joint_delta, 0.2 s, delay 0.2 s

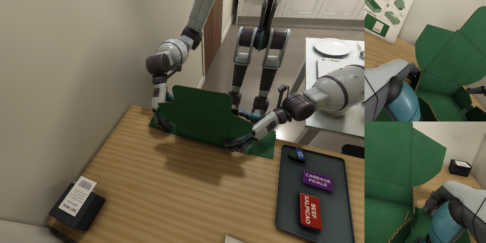R joints 8 23 4 107 38 -64 15, 615 -292 867, 11 39 -91, 99 -9 7, 59, tips 21 18 153, 30 98 155, 6 97 154. L joints 38 42 -66 100 38 -7 84, 597 -28 886, -2 -92 -40, -100 2 0, 119, tips 21 24 145, 30 -145 143, 5 -143 147. Torso joints 569. Base. Camera 1033 13 1500, -52 -32 -79, -37 92 -13

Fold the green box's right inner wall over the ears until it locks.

R498500506507516493505505t500497500i500500500m498503502 L505501498502502500500500t500500501i500500500m500502501 T499 B500500500
